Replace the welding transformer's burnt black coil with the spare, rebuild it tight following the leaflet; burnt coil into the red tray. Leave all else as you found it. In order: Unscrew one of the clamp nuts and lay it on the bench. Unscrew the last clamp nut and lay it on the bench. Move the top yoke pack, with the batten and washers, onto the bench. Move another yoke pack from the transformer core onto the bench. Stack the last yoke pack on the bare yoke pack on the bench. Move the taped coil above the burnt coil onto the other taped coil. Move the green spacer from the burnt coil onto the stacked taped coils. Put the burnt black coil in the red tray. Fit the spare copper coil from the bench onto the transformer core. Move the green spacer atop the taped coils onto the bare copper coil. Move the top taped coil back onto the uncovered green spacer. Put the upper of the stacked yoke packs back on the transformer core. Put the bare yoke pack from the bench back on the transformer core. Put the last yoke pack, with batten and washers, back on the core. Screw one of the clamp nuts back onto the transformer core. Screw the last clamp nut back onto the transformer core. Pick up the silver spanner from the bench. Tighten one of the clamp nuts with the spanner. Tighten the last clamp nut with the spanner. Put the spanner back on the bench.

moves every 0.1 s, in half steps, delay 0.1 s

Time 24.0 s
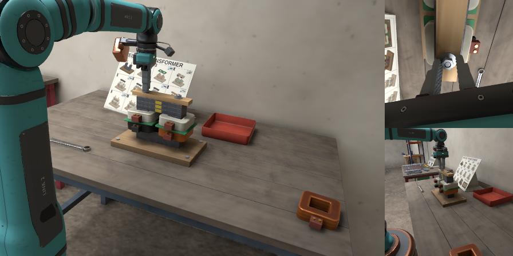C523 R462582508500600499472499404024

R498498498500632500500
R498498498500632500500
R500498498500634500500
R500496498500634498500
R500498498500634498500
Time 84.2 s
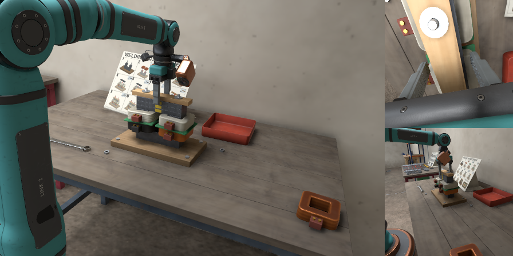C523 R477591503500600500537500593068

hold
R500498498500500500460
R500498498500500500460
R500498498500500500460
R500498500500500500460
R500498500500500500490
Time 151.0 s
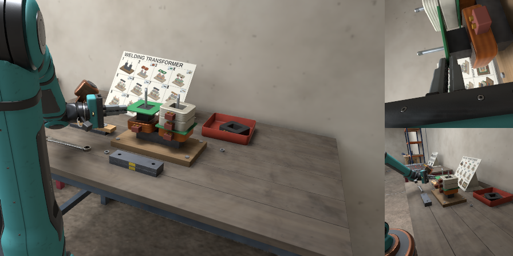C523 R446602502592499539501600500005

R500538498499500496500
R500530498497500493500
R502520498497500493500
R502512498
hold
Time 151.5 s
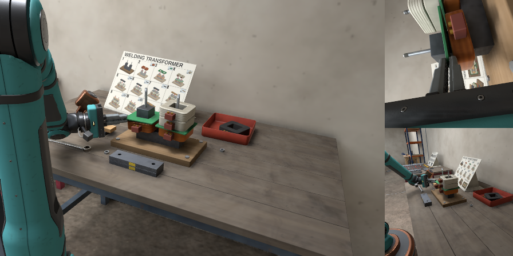C523 R446609502592497539504600499005

hold
hold
R500496498502500500519
hold
hold
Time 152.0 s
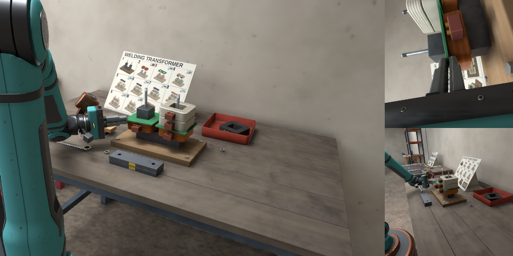C523 R446610502592496539504600499014

R500498498500500500500
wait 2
R485498491
R469498482500500502540
R460492473501498506540
R467484466505494515540
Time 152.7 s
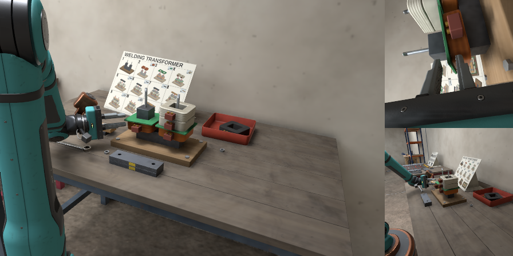C523 R442610500592497539504600499042

R498466463513490531540
R529448461520486546539
R554436459524486559500
R561432456525486565500
R560434458525488567500
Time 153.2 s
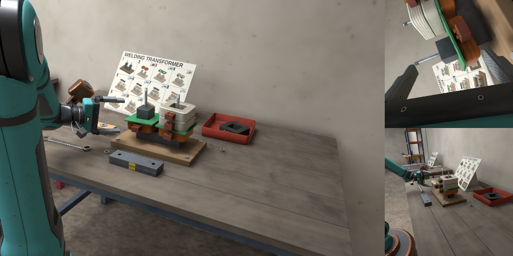C523 R446601492586518547474596510110

R562436462522492569500
R561440466521496567500
R558448472515498564500
R555456477512500557500
R552460481511502555500
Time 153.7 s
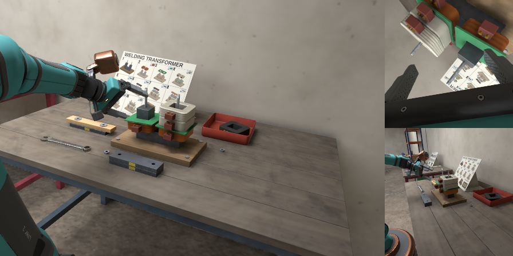C523 R458590485569548555433572521110

R553466485511504553500
R555470487509506552500
R558476494507508550500
R560480496505508550500
R564486503503510553500
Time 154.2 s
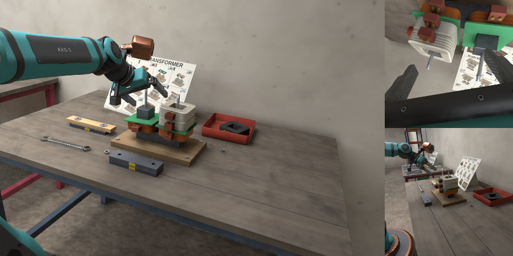C523 R471582482546568558411537527110

R573492511500510555500
R578504528498512555500
R574520554499510542500
R560536572497508526500
R539546568498504512500
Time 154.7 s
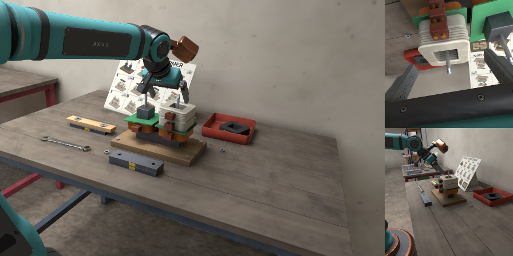C523 R487582486520581556406499535110

R522548551
R506544523
R500542510
R496538501
R496530499
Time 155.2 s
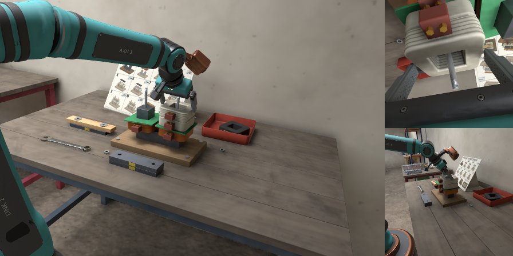C523 R492593497516582554407494537110

R498518500
R498506498500500500460
R498500498500500500460
R498498498500500500460
R498498498500500500490
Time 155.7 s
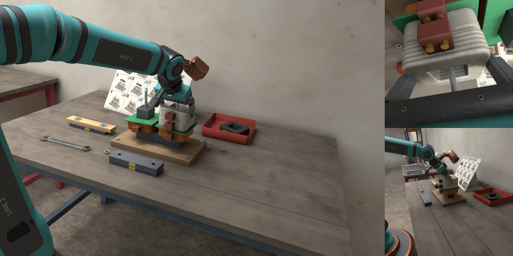C523 R492597497516582554407494537104

R498498498500500500490
R498498498500500500490
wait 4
R500484498499500494500
R500466498496500489500
R500434498
R498406498
R498384498
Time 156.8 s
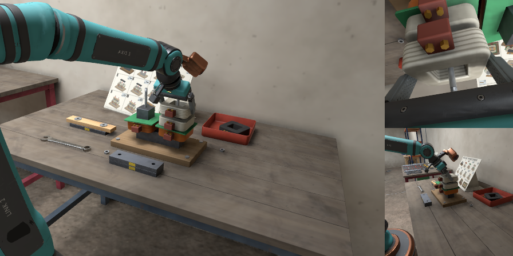C523 R492593497520583553407499537104

R494380499
R479402504
R459434513
R430466526
R406482536
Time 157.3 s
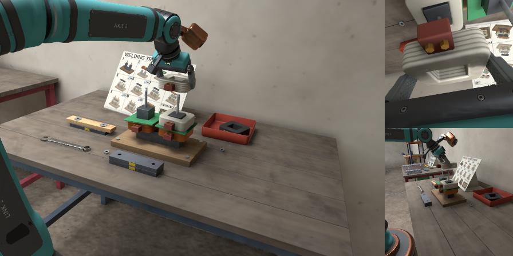C523 R489571498520583552407500537104

R391492542
R391496540
R409508533
R431522524
R459550513
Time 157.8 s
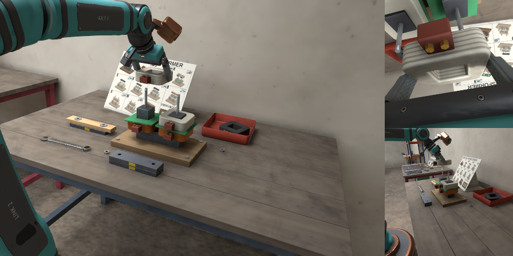C523 R466570507521583552407500537104

R479574506
R492590501
R498592498
R501574496
R501552496
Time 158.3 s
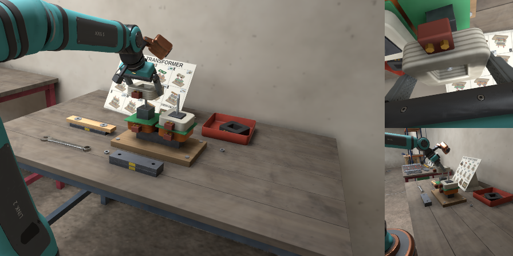C523 R462586509520582553407499537104

R499524496
hold
hold
hold
hold
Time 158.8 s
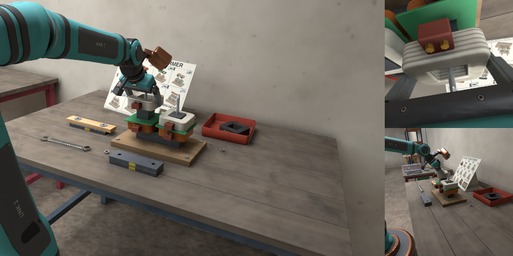C523 R462594508520583553407499537104

R500504498500500498500
R498514498
R498524498
R498526498
R500534498500500498500
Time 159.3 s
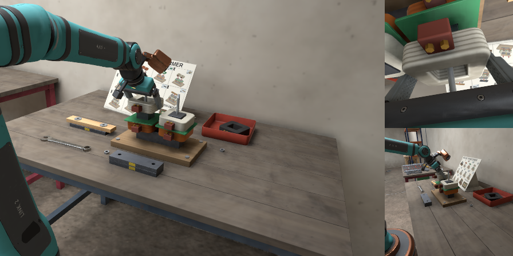C523 R462597509521582553407500537104

R498540498
R498538498499500494500
R499528496497498493500
hold
hold
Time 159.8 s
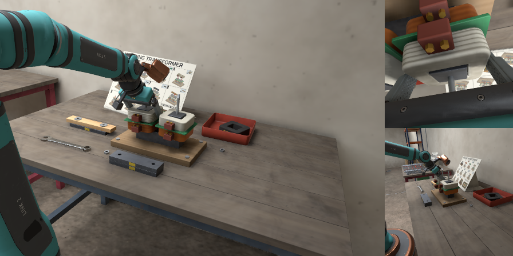C523 R462606508524582552407504536104

R500500498
hold
hold
R500496498500500500500
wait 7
R500500498500500500510
R500502498
hold
hold
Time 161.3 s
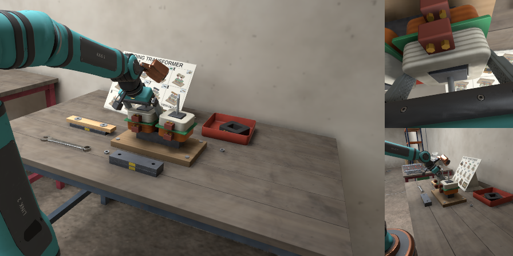C523 R462606508524582551407505536110

hold
R498480498
R498462498
R494444489502500500500
R490440474502502502500
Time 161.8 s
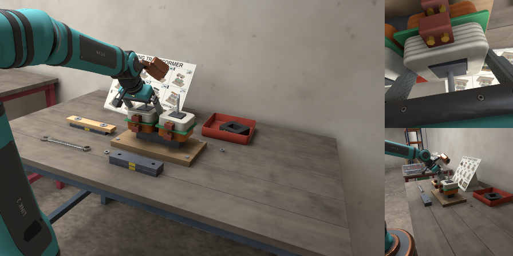C523 R462601508524582551407505536110

R480442442501506506500
R473448414498516512500
R474468396495538528500
R482490395490564543460
R490522405484590556460
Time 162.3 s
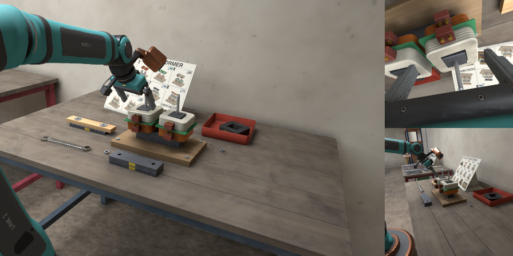C523 R458592493522585548413495549109

R493544413479604559470
R496562418476614557500
R496568420473616550500
R497570424470616543500
R496564432467608535500
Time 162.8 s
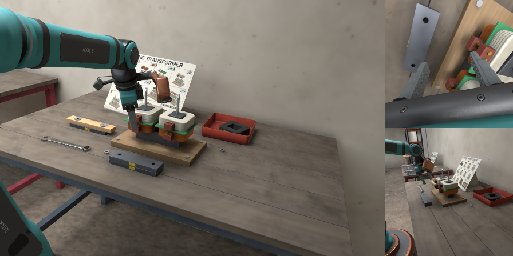C523 R456604472508598517492484598068

R497552447471586523500
R497538461477562514500
R498520477487534506500
hold
hold
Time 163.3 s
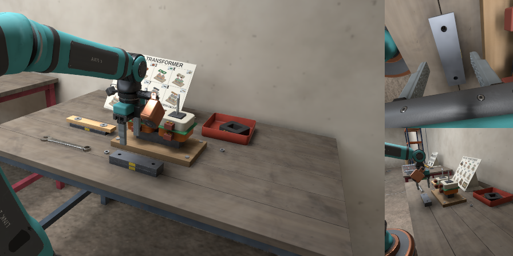C523 R456612465501600500538499593068

hold
R505510497
R513522494
R522544490500500502500
R528560489
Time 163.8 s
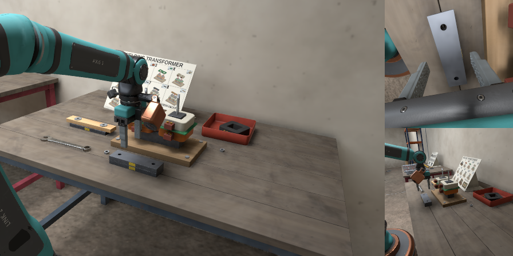C523 R457615464501600500538500593068

R524572490
R516570493
R505556495
R501538496
R498518498
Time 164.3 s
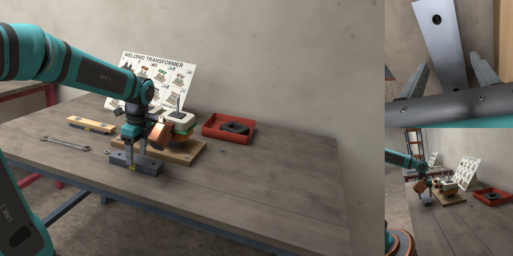C523 R461630463499600500537500593068

R498506498
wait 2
R500498500500500500460
R500498500500500500460
R500498500500500500460
R498498498500500500460
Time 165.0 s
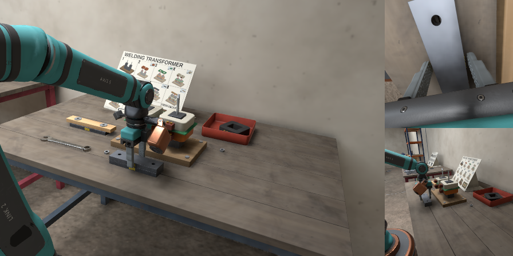C523 R461631463500600500537501593050

R498498498500500500490
R498498498500500500490
R498498498500500500490
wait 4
R500482500
R500464500
R503432507
R504408511
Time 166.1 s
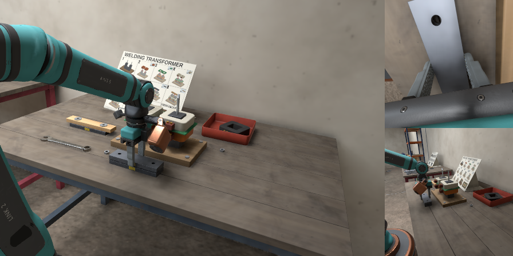C523 R461630463500600500537501593050

R511384528
R517378544
R521378554
R522382557
R522384559
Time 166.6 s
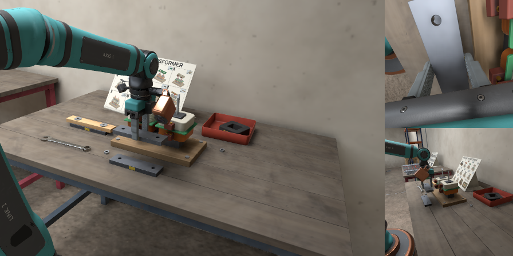C523 R465605471500600499537501593050

R524386561
R527392568500498500500
R528398572
R532410581
R533422587
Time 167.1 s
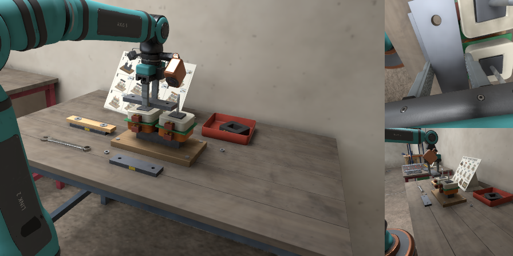C523 R470582486500600499537501593050

R532450583
R528476572
R518502548
R510514526
R503512507
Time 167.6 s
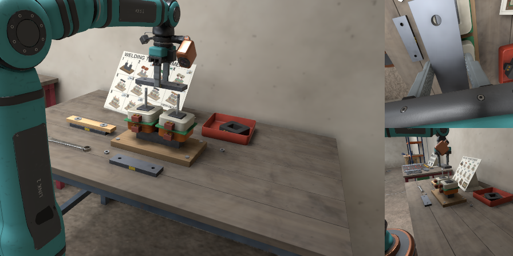C523 R477575501500600499537501593050

hold
hold
R498492498
hold
R498494498
R500500498
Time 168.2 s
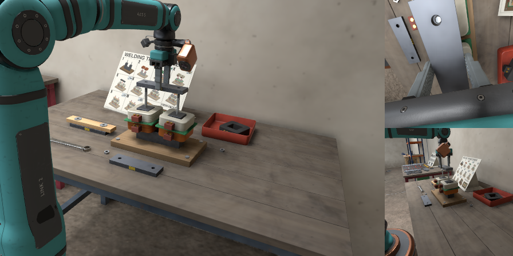C523 R477578502500600499537501593050

R501510496
R500522498
R498532498
R498544498
R498554498
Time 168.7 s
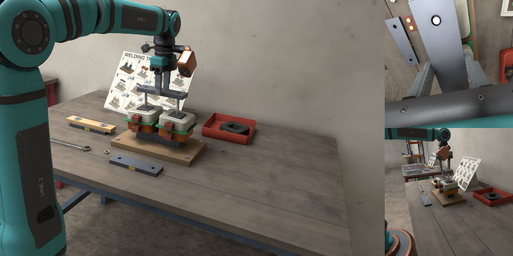C523 R477585503500600499537501593050

R501558496
R500556498
R500542498
R498526498
R498508498
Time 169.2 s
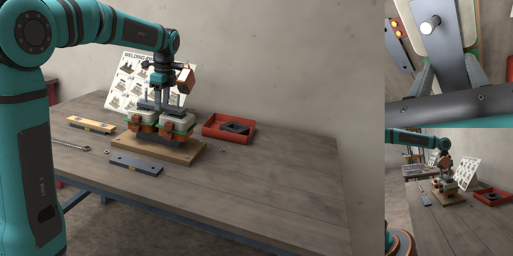C523 R477598502500600499537501593050

R498498498
hold
hold
R500492498
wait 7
R498500498500500500518
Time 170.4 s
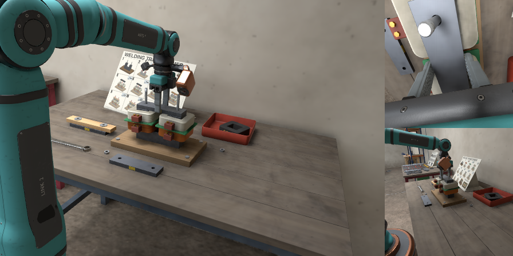C523 R477598502500600499537501593050

R498502498
hold
hold
hold
hold
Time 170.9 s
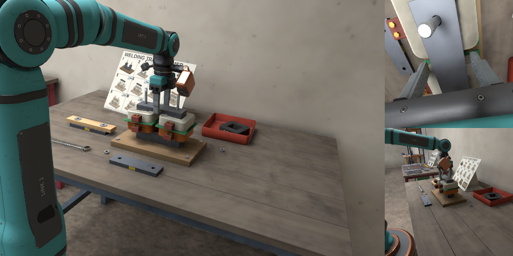C523 R477599502500600499537501593068

R500480498
R498460498
R494434487
R484426473
R469440444
R454472417502500500500
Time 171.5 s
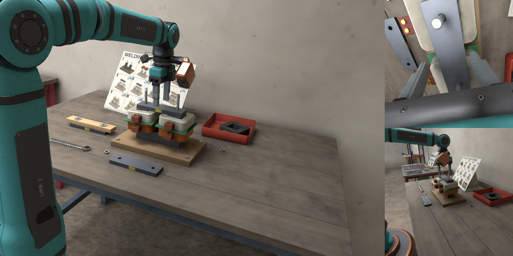C523 R476588500500600499537501593068

R441518396
R440556392
R443588398
R448604405
R454606417
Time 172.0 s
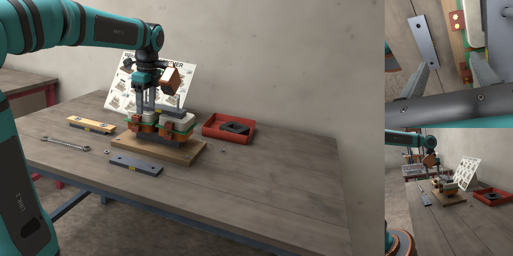C523 R465595480500600500537500593068

R460600428
R471578446
R480552464
R489526482
hold
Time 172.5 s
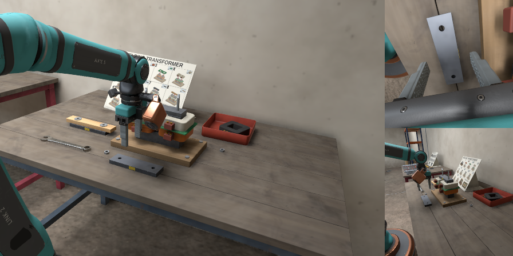C523 R456616465499600500537500593068

hold
hold
R505508495
R512520492500502500500
R522542490
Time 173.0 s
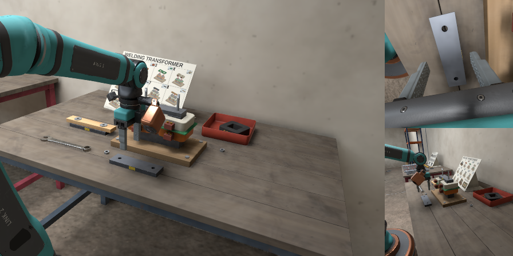C523 R457618464499600500537500593068

R528558489500504498500
R524570490500502498500
R514570492
R505556495
R501538496
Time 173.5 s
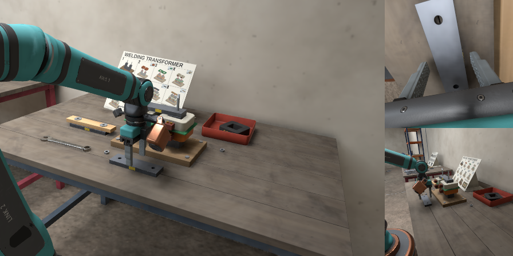C523 R461631463500600500538500592068

R500518498
hold
hold
hold
R500498498500500500460
R500498498500500500460
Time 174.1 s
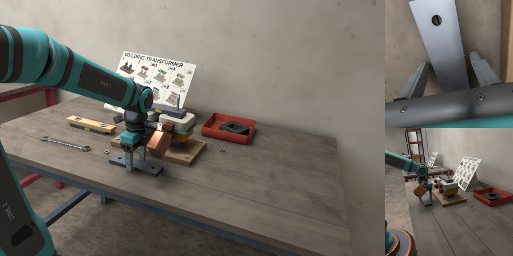C523 R461635463500600500538500592068

R498498500500500500460
R498498500500500500490
R498498500500500500490
R498498500500500500490
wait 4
R500482498
R500462500
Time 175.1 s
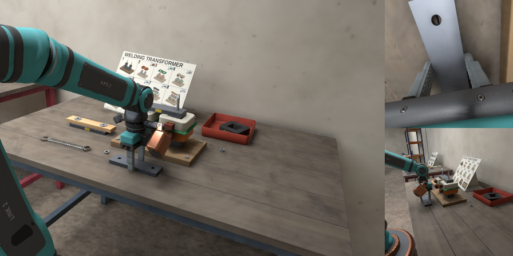C523 R461635463500600500538500592050

R503428507
R505402515
R511378528
R517372542
R520370550
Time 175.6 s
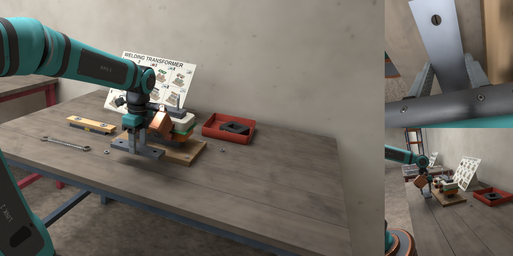C523 R463618466500600500538500592050

R521376554
R522378557
R524380559502498500500
R525384565
R528390570
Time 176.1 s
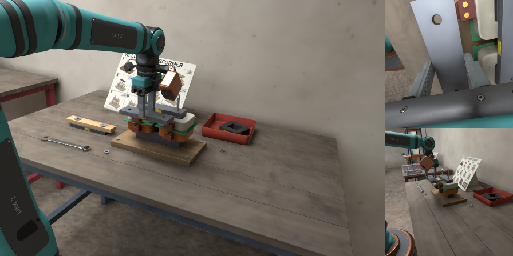C523 R468589480500600500537500593050

R531400579
R534414585
R534442585500498500500
R531470577
R521500552
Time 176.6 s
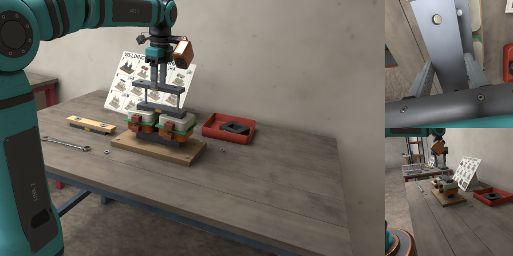C523 R475574497500600500537500593050

R511516528
R501514506
hold
R498494498
hold
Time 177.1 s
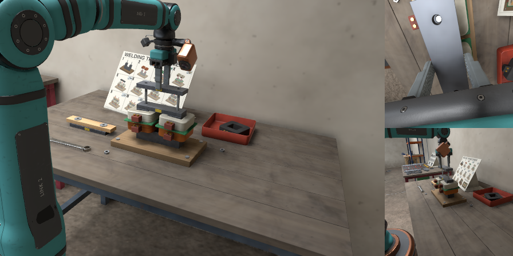C523 R477577502500600500537500593050

hold
R500498498
R501504496
R501514496500500502500
R500522498
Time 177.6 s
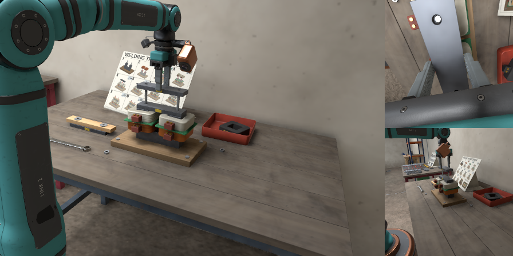C523 R477579502500600500537500593050

R500534498
R500544498
R498546498
R498540498
R498528498
